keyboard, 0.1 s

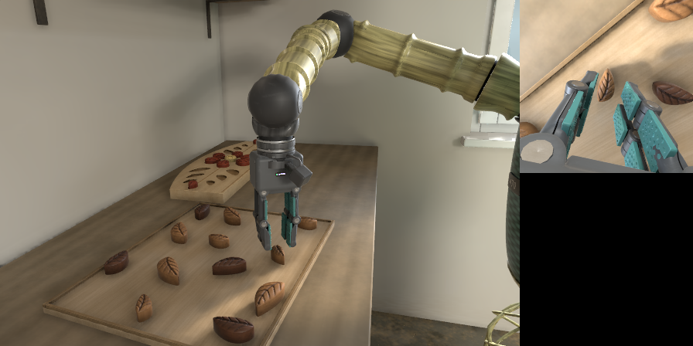R 23 302 636, 0 100 0, -97 0 -24, 31. Base. Camera 362, -1 29 96, 100 2 0

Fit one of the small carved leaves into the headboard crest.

> a1 f6 s1
